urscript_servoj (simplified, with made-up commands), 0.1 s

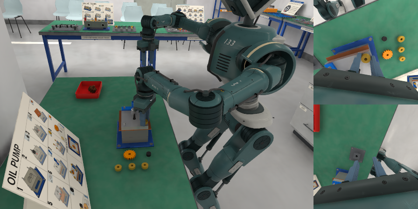R joints 100 65 -92 117 -83 95 -67, 396 -279 223, 0 0 -100, -87 -49 0, 40. L joints 81 33 -89 101 82 -87 -144, 448 110 113, 0 0 -100, 53 85 0, 27. Torso joints 384. Base. Camera 526 830 638, -15 -84 -52, -99 14 4
right: servoj([1.7461, 1.1370, -1.6020, 2.0382, -1.4469, 1.6522, -1.1762])
right: rq_move(162)
left: servoj([1.4178, 0.5786, -1.5613, 1.7644, 1.4303, -1.5181, -2.5059])
left: rq_move(192)
set_torso([0.384])
set_base([0.000, 0.000, 0.0000])

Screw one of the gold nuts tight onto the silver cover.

left: rq_move(163)
